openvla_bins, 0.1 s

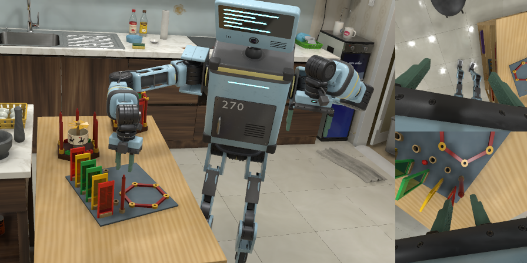R -265 129 1669, -11 91 41, 98 17 -11, 34. L 356 -6 1508, -11 91 40, -98 -16 9, 110. Base. Camera 1025, 11 -91 -41

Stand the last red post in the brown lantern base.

127 129 128 128 128 128 79 128 128 128 128 128 128 255 128 128 128
